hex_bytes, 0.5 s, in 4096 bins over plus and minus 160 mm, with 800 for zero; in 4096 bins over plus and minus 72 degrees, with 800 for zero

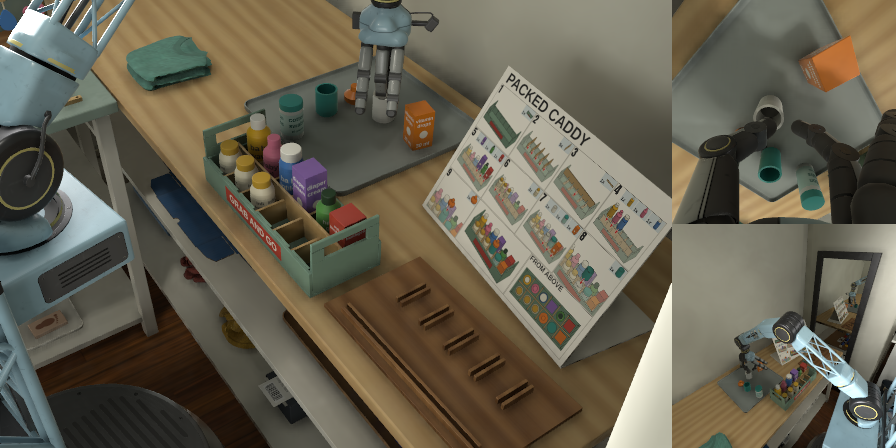R 96 879 1414, 1 100 -7, -17 -6 -98, 19, tips 0 -22 176, 30 124 158, 0 20 178, -30 125 157. Base. Camera 1778, 0 67 75, 100 0 0

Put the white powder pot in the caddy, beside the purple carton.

7FD7F495B800800800F8D80085E7FE80080080080078A7FF800800800800800800
